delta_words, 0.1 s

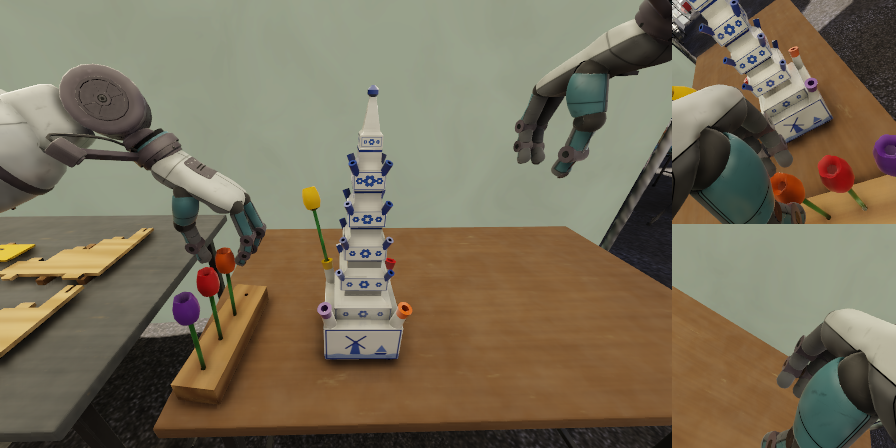R 324 100 406, 0 100 1, 0 -1 100, 49, tips 21 23 153, 29 93 154, 6 93 154. L -193 254 371, -5 100 0, -99 -5 -9, 40, tips 22 -28 153, 30 -88 154, 6 -88 154. Head 10 28. Camera 1244, 0 47 88, 100 0 0

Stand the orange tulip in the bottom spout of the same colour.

R down 1 open 1t500500500i500500500m500500500 L left 1 down 11 tipaway 0 close 17t500490500i500510500m500507500 E500500
